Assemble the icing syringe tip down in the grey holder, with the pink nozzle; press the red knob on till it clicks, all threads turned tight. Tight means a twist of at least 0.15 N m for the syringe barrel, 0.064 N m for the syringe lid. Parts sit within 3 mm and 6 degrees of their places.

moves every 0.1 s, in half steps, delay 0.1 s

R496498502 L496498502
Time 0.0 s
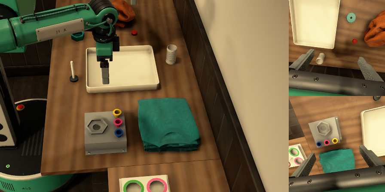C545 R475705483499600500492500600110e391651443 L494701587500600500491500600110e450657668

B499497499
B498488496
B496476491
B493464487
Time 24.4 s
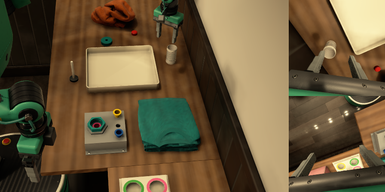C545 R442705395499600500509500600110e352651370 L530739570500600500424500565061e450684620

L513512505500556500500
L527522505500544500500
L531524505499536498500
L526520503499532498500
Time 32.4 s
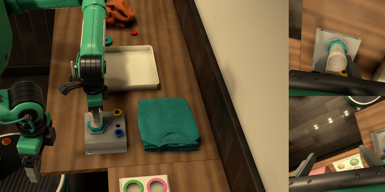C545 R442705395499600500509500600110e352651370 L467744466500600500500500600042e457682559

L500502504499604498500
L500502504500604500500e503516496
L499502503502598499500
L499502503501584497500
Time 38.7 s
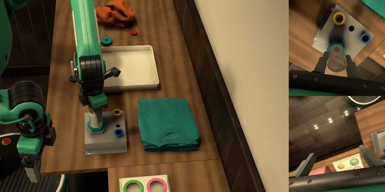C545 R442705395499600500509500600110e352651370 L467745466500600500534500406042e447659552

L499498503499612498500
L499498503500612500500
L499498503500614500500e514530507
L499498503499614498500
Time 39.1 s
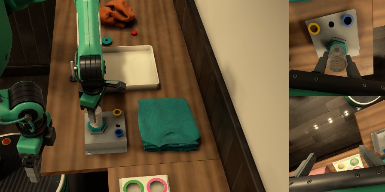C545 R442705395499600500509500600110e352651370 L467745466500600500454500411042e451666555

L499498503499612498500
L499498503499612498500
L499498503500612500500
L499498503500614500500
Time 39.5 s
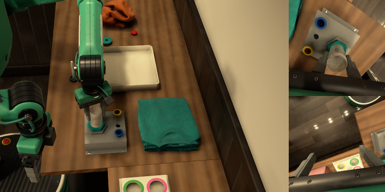C545 R442705395499600500509500600110e352651370 L467745466500600500404500473042e454672557

L499500503500614500500e509526500
L499500503500612500500
L499498503499612498500
L499498503499612498500
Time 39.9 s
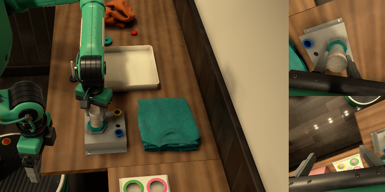C545 R442705395499600500509500600110e352651370 L467745466500600500415500552042e456677558

L499498503500614500500
L499498503500614500500
L499498503500612500500e503514496
L499498503499612498500
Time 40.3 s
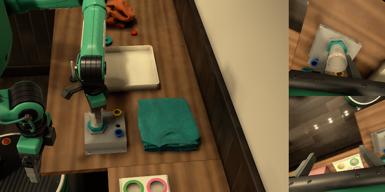C545 R442705395499600500509500600110e352651370 L467745466499600500481500598042e457682559

L497498504501614497500
L497498504501612497500
L499500503502598499500
L499498503500580500500
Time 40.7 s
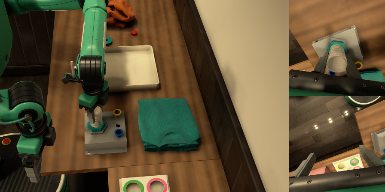C545 R442705395499600500509500600110e352651370 L467745466500600500558500582042e458685559

L499498503499560498500
L499498503499540498513
L499498503502520499500
hold
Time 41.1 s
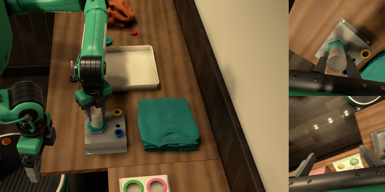C545 R442705395499600500509500600110e352651370 L467745466500600500584500554052e458687559

L496498502500502500500
L497498504499496498500
L497498504500472500500
L497498504500444500500
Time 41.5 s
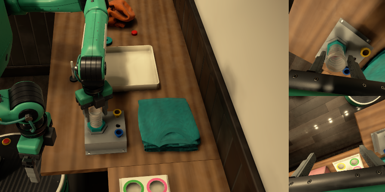C545 R442705395499600500509500600110e352651370 L467745466500600500583500555055e458686559

L498498501500418500500
L498498501500400500500e496484495
L498498501500392500500
L496498502500390500500
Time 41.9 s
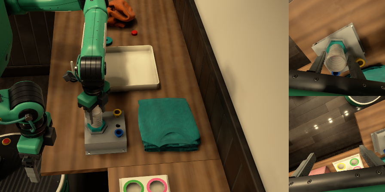C545 R442705395499600500509500600110e352651370 L467745466500600500535500594055e457683558

L497498504500390500500
L499498503497390499500
L499498503497392499500e494480496
L497498504500392500500
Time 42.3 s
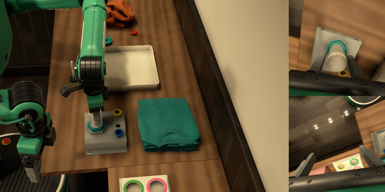C545 R442705395499600500509500600110e352651370 L467745466500600500457500590055e456680558

L496496502500390500500
L498498501500390500500
L498498501498390501500
L499498503498390501500e492476493
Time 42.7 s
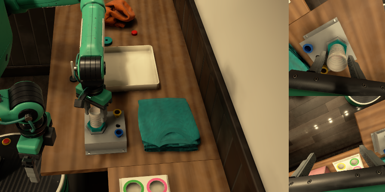C545 R442705395499600500509500600110e352651370 L467745466500600500405500532055e455676557

L497496504500390500500
L496498502500392500500
L496498502500392500500
L498498501500390500500
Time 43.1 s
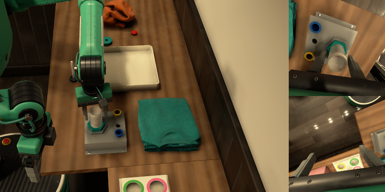C545 R442705395499600500509500600110e352651370 L467745466500600500411500455055e453670556

L499498503500390500500
L496498502500390500500e484472485
L497498504500392500500
L496498502500392500500
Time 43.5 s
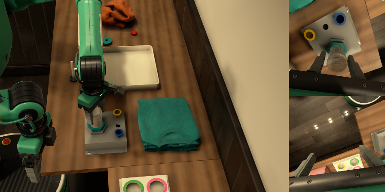C545 R442705395499600500509500600110e352651370 L467745466500600500471500404055e449664554

L498498501500390500500
L499498503500392500500
L499498503500408500500e480474481
L497498504500428500500
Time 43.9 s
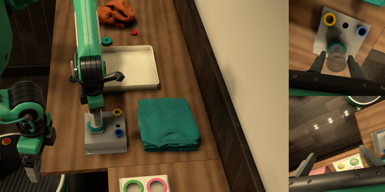C545 R442705395499600500509500600110e352651370 L467745466500600500546500411055e445657551

L496498502500458500500
hold
hold
L499498503500500500484
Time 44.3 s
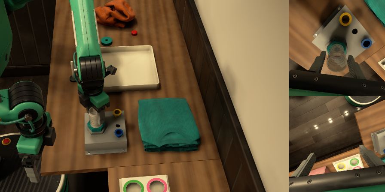C545 R442705395499600500509500600110e352651370 L467745466500600500567500426055e444656550

hold
hold
hold
hold
L499498503500500500495
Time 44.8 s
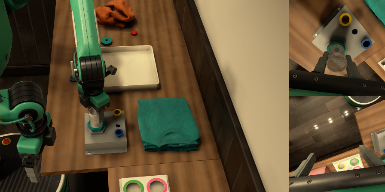C545 R442705395499600500509500600110e352651370 L467745466500600500568500426042e444656550

hold
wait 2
L497500504499528498500
L497500504499558498500
L499502503500582500500
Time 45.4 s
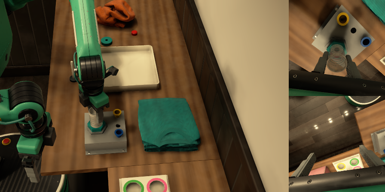C545 R442705395499600500509500600110e352651370 L467745466500600500552500414042e445657551

L499502503500596500500
L499504503500606500500
L499504503499608498500
L499504503499608498500
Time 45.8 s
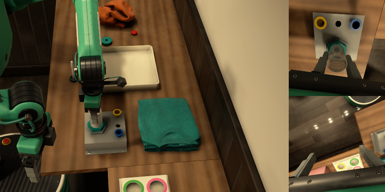C545 R442705395499600500509500600110e352651370 L467745466500600500481500402042e450664554

L499504503500608500500
L499504503500608500500
L499504503499606498500e512528506
L499504503500606500500
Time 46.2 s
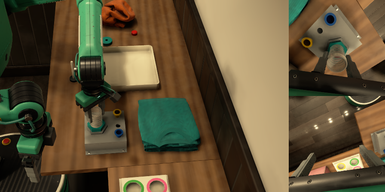C545 R442705395499600500509500600110e352651370 L467745466500600500418500443042e453670556

L499504503500608500500
L499504503500608500500
L499504503500608500500
L499504503500608500500e508524503
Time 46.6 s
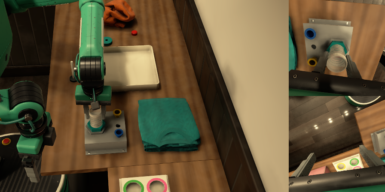C545 R442705395499600500509500600110e352651370 L467745466500600500402500517042e455676557

L499504503500608500500
L499504503500608500500
L500504504500606500500
L500504504500606500500
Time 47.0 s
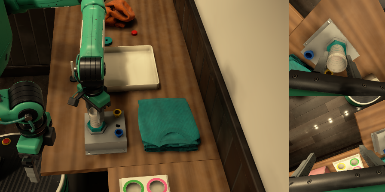C545 R442705395499600500509500600110e352651370 L467746466500600500442500581042e456680558

L500504504500608500500
L500504504500608500500
L500504504500606500500e503516496
L500504504500594500500
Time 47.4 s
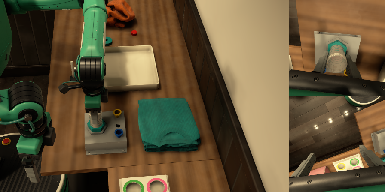C545 R442705395499600500509500600110e352651370 L467746466500600500514500599043e457684559

L497502504500580500500
L497502504500560500500
L495502504502544499500
L498502505502528499500
